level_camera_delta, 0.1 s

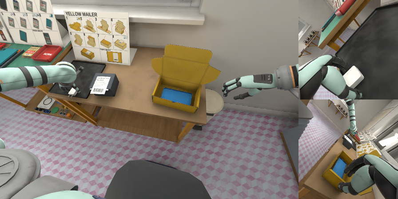R 273 358 220, -16 99 7, -90 -17 39, 24, tips 12 21 104, 18 57 105, 3 58 105. L -474 513 381, 0 100 0, 98 0 -20, 56, tips 13 -5 105, 18 -74 105, 4 -74 105. Base. Head 14 45. Camera 1242, -5 86 51, 100 6 0

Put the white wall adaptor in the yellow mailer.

R500500500500500500500t500500500i500500500m500501501 L500499500500500500499t500498500i500500500m500501500 B500500500 E499500
